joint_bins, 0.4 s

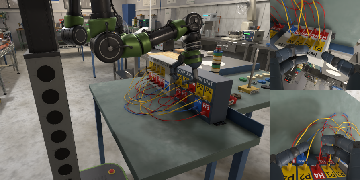R joints 1 -4 111 -22 -103 -123, 398 -229 1013, -26 26 -93, -36 87 34, 24, tips 0 -21 130, 12 20 131, -12 20 131. L joints 35 -17 123 2 -72 -121, 417 352 1049, 45 -39 -80, 20 92 -33, 25, tips 0 21 130, 12 -20 130, -12 -20 130. Torso joints 819. Base. Camera -60 -850 1280, 35 86 -37, 92 -38 -1

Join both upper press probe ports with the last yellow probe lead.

148 131 130 133 118 81 48 128 128 128 128 128 128 128 128 128 160 123 135 168 124 104 50 128 128 128 128 128 128 128 128 128 128 128 128 128
